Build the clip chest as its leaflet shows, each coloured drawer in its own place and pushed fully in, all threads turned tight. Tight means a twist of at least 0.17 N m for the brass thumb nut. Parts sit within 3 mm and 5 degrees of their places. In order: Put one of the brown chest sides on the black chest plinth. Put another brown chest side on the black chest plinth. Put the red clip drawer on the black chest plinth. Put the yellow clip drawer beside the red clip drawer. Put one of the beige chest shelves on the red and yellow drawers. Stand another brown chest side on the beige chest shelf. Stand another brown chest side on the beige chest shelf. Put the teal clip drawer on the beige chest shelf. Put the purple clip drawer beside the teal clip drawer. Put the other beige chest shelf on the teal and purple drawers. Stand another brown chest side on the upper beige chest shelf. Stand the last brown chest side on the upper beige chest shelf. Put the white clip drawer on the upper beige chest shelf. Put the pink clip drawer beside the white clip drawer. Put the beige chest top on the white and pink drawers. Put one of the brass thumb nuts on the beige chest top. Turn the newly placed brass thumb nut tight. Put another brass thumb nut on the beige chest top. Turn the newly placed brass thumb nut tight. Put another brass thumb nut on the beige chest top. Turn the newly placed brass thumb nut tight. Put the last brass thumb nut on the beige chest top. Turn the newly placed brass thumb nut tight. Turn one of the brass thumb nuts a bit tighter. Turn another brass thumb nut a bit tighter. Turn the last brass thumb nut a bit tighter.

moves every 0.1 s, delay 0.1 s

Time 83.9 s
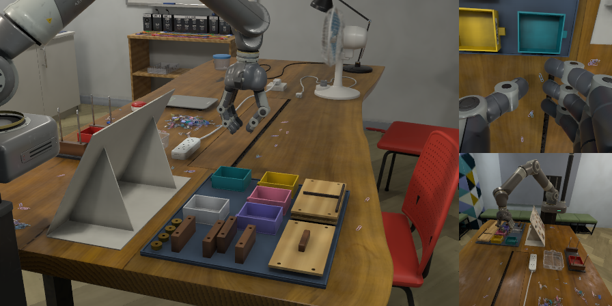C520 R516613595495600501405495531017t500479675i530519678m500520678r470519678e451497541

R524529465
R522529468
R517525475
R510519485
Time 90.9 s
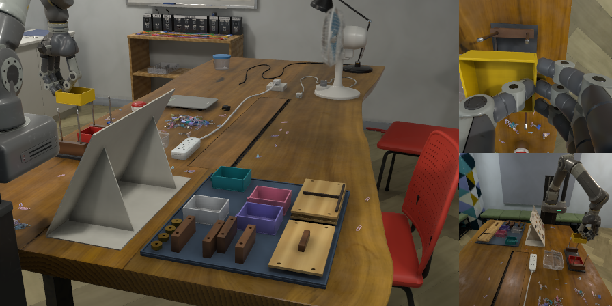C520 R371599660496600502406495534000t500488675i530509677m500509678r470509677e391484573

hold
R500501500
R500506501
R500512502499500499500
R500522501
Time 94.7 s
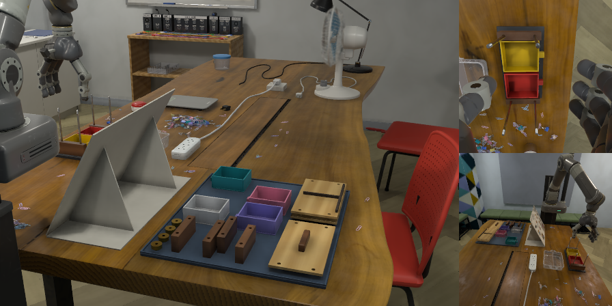C520 R379599656497600502410496544112t500432677i530567679m500567679r470567679e394480568

R545482475500520500500
R544483475499521499500
R544484476499521499500
R544484476499520500500
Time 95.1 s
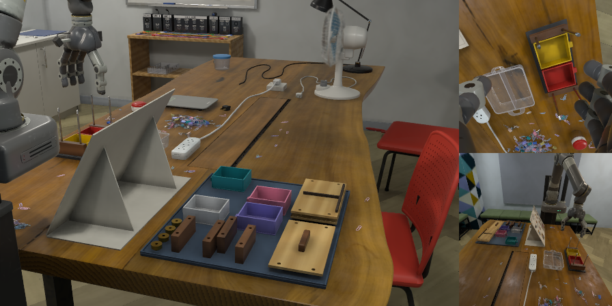C520 R396591646498600503426496567116t500429676i530569678m500569678r470569678e396474558

R545484475499520500500
R545484475499521500500
R544484476499521499500
R544484476499520499500
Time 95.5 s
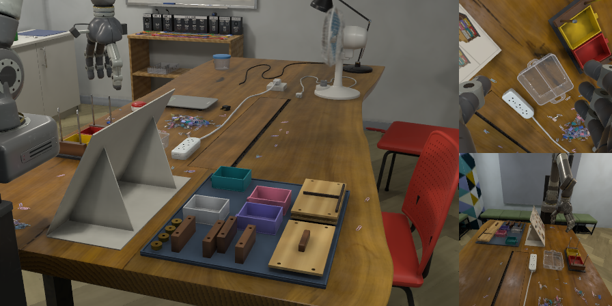C520 R418583634498600503455496589117t500429676i530569678m500569678r470569678e398468546

R544484476499520500500
R545484476499521500500
R541485478499519500500
R525492486500512500500
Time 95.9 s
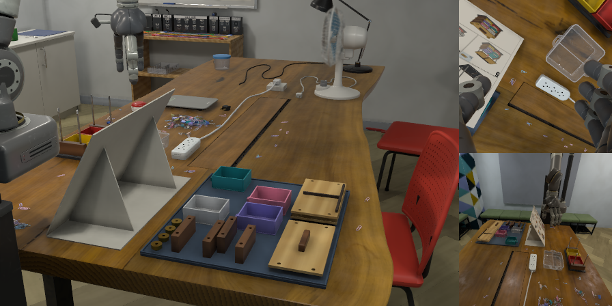C520 R436577625499600503481497598117t500429676i530569678m500569678r470569678e399466541

R508497496500504499500
R500500500
hold
R503499498500501500500
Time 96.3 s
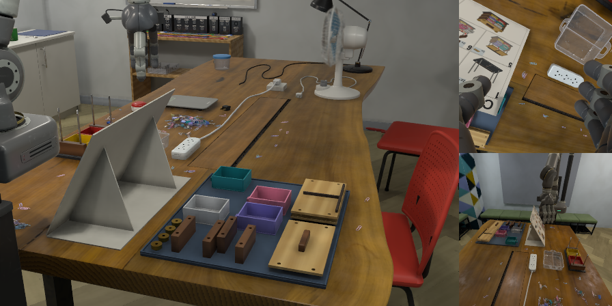C520 R442575621500600503492497600117t500429676i530569678m500569678r470569678e400466539

R519494490500509500500
R537489481499517500500
R546491475499521500500
R547496474500521500500
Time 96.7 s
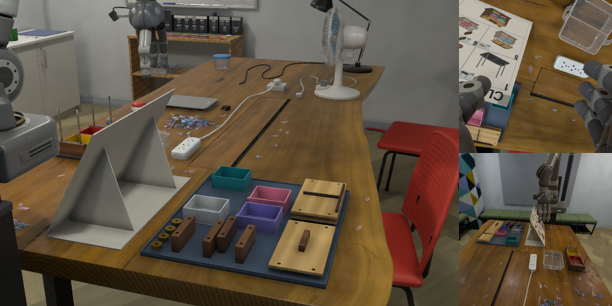C520 R450572617501600502505498600117t500429676i530569678m500569678r470569678e401466538

R546499475500521500500
R546501474500522500500
R546505475500522500500
R545509475500521500500
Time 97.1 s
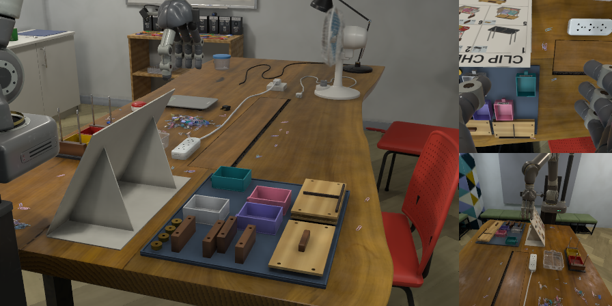C520 R474572604501600502542498591117t500429676i530569678m500569678r470569678e408467538

R544515476499520500500
R542521477499519500500
R541525478500519499500
R541526477500519499500
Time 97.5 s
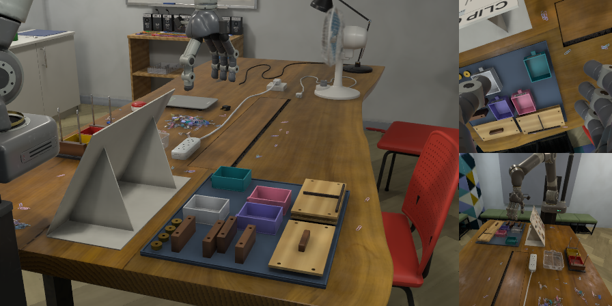C520 R493579593500600501568499574117t500429676i530569678m500569678r470569678e418473543

R540525478500518499500
R541526479500518499500
R540526478500519499500
R540526478501519500500
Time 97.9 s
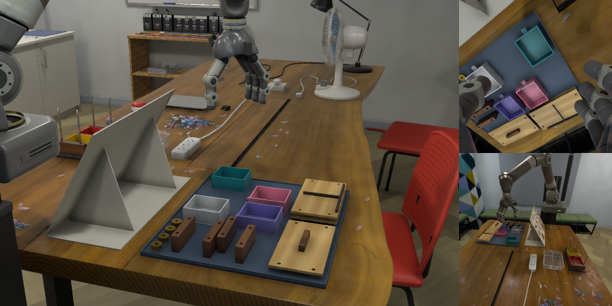C520 R511591583501600500586500551117t500429676i530569678m500569678r470569678e431481547

R540526478501518500500
R540527478500518499500
R540527478500519499500
R540527478500519499500
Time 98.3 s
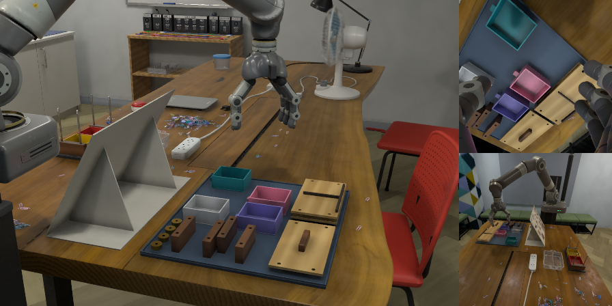C520 R529603574500600500597500524117t500429676i530569678m500569678r470569678e445494548

R541527478500518499500
R540527478501518499500
R540526478501519499500
R539526479500519499500
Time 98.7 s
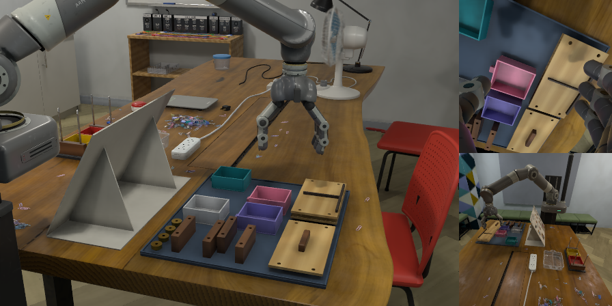C520 R547615563499600500600501495117t500429676i530569678m500569678r470569678e459511547

R537527481500517499500
R533526483501514499500
R521520489501509499500
R510514495500505499500
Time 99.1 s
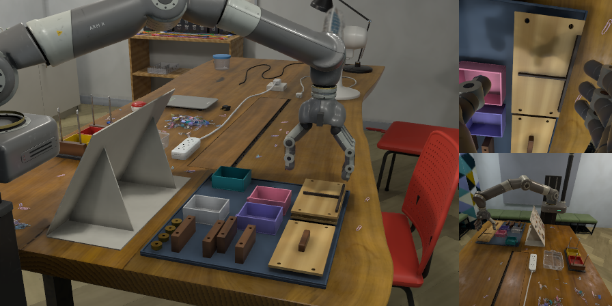C520 R562626555499600500596501471117t500429676i530569678m500569678r470569678e469531542

R504507500
R501502500
hold
hold
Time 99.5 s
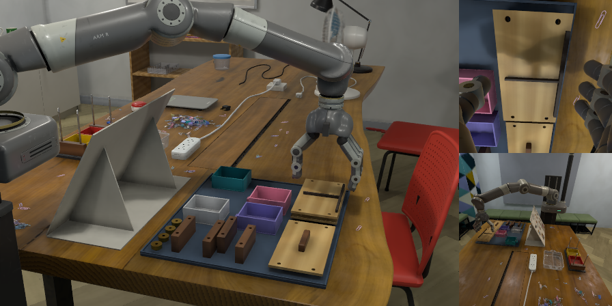C520 R563629554500600500595500469117t500429676i530569678m500569678r470569678e470532541

hold
hold
R500505501
R501511501
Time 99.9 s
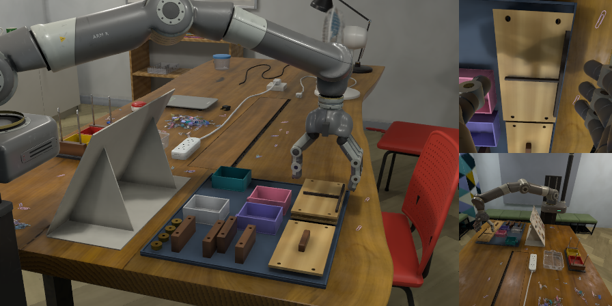C520 R563630555500600500595500469117t500429676i530569678m500569678r470569678e470533542

R501515501
R500516500
R499514500501500499500
R499512501
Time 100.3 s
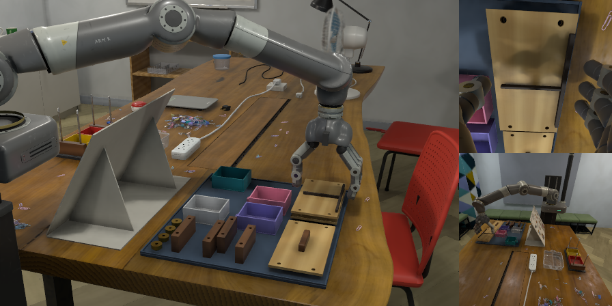C520 R564637555500600500595500469117t500429676i530569678m500569678r470569678e471536541

R497509502
R496507502
R497506501
R499506500
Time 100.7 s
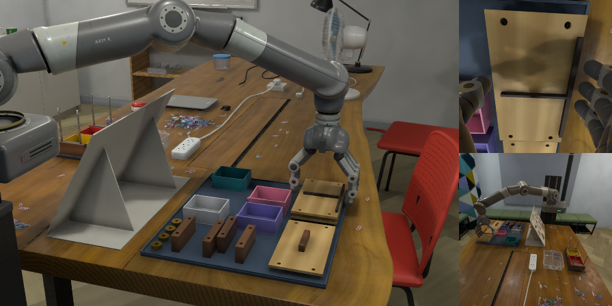C520 R562640556501600501595500469117t500429676i530569678m500569678r470569678e470537542

R500505500
hold
hold
hold
Rt500505500i500496500m500496500r500495500
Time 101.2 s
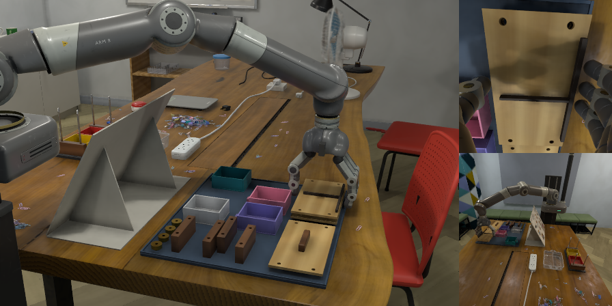C520 R562642556501600501595500469117t500429676i530569678m500569678r470569678e471537542

Rt500506500i500495500m500495500
Ri500495500r500495500
Rt500498500i500495500m500495500r500495500
Ri500495500m500495500r500495500
Ri500494500m500495500r500494500
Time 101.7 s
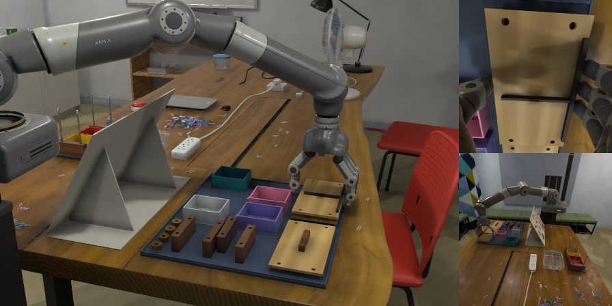C520 R562642556501600501595500469109t500432676i530564678m500564678r470564678e471537542

Ri500494500m500495500r500494500
Ri500494500m500495500r500494500
Ri500500501m500495500r500500501
Rt500506500i500499500m500499500r500499500
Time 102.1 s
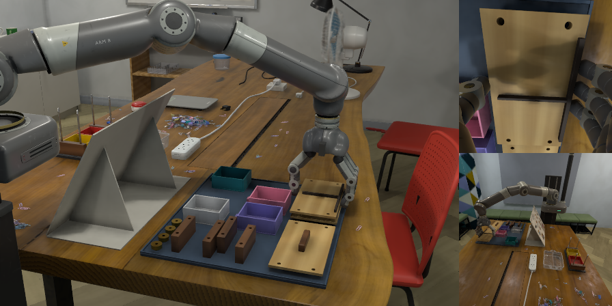C520 R562641556500600501595500469108t500428676i530559678m500559678r470559678e471537542

Rt500513500i500497500m500498500r500497500
Rt500518500i500492500m500495500r500492500
R500498500t500518500i500491500m500492500r500491500
R500492500t500518500i500489500m500489500r500489500
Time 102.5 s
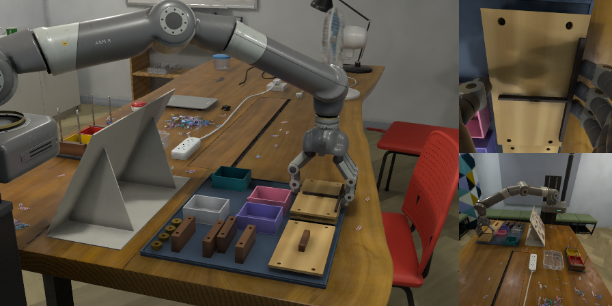C520 R562641556500600501595500469105t500432676i530560678m500560678r470560678e470537542

R499484500
R494472503
R488462508
R478460516
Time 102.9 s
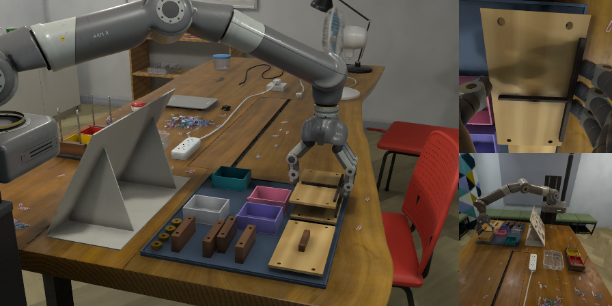C520 R560630557501600501595499469104t500431675i530559678m500559678r470559678e467527544

R468465522
R463468525
R463469526
R463469526
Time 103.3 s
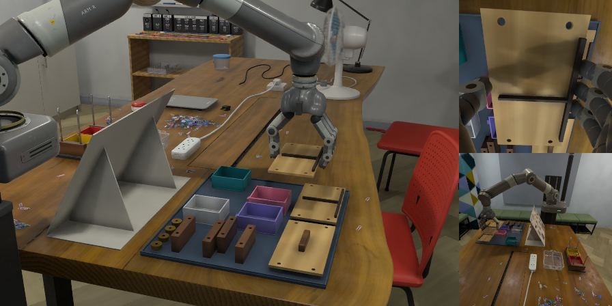C520 R545616567502600501595499469104t500431675i530559678m500559678r470559678e455508551

R463469526
R463469525
R463469526
R463469526
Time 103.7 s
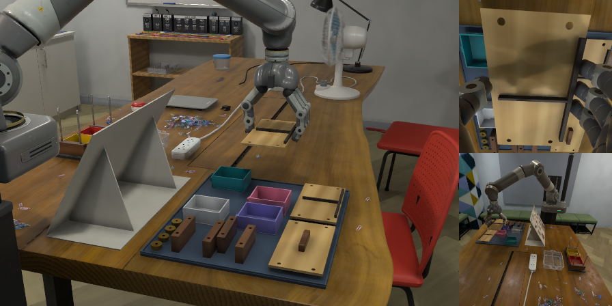C520 R529602579502600501595499469104t500431675i530559678m500559678r470559678e440494554

R463469526
R463470526499501501500
R463470526
R463470526
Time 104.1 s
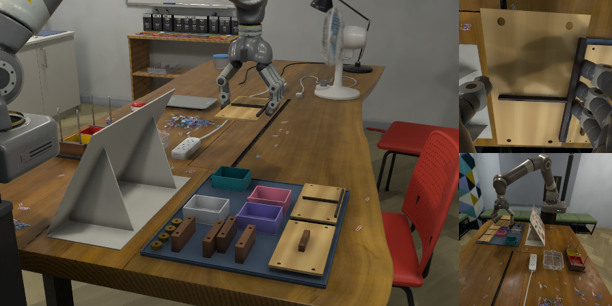C520 R513589590501600501595499468104t500431675i530559678m500559678r470559678e426484555

R463470526
R462472527
R461475528
R459481529
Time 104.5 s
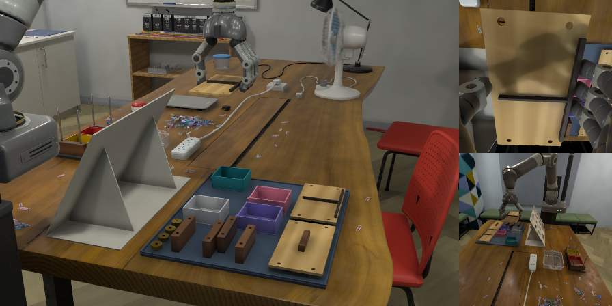C520 R498578600501600501595499468104t500431675i530559678m500559678r470559678e417478555

R457486530
R456492530500500501500
R456497530
R457499531
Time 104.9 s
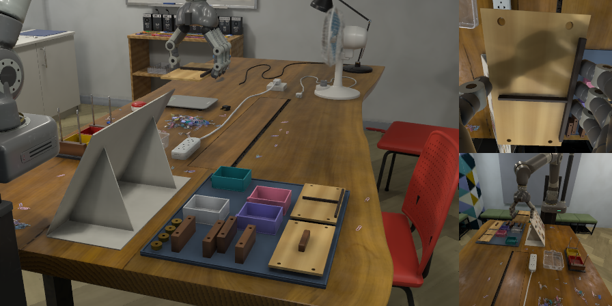C520 R477573615501600501595499468104t500431675i530559678m500559678r470559678e404473554

R456501531
R456503531
R456505530
R457508530
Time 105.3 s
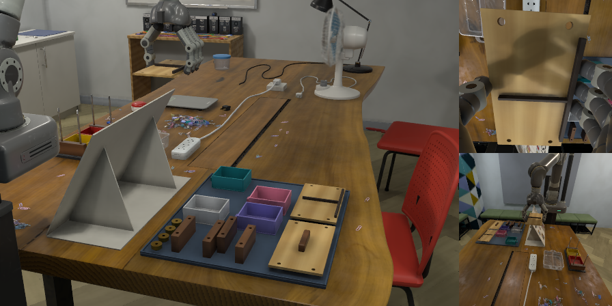C520 R457574629501600500595499468104t500431675i530559678m500559678r470559678e397473557

R457510530
R458512530
R458515529501501500500
R458517529
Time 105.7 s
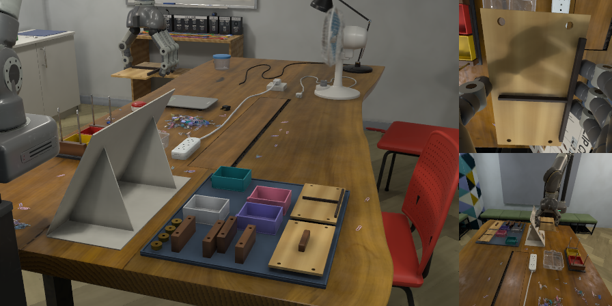C520 R438580642501600500594499467104t500431675i530559678m500559678r470559678e390476562

R458517529
R459517529
R459517529
R459517528
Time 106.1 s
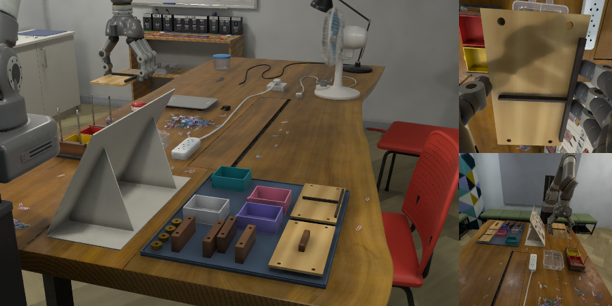C520 R420587655501600500594499467104t500431675i530559678m500559678r470559678e384481570

R459517528
R459517529
R458518529
R458518528
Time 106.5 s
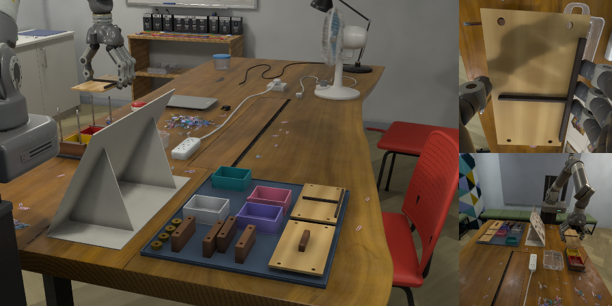C520 R401595668501600500594499467104t500431675i530559678m500559678r470559678e377489579

R460517528
R462516527
R465516524
R475511517
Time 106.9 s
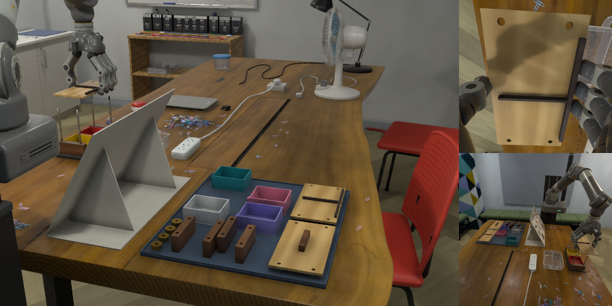C520 R384603680501600500594499467104t500431675i530559678m500559678r470559678e371500587

R485506511
R494502505
hold
hold
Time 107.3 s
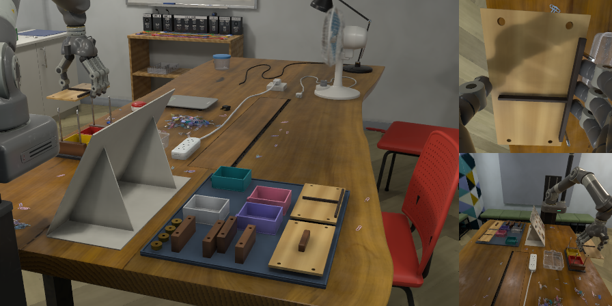C520 R380605683501600501594499467104t500431675i530559678m500559678r470559678e369504589

R500499499500501500500
hold
hold
R504500494
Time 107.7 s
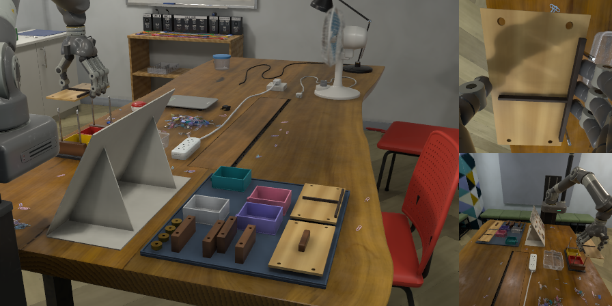C520 R380605683501600501594499466104t500431675i530559678m500559678r470559678e369503589

R508501488
R511502481
R513502476
R514503476
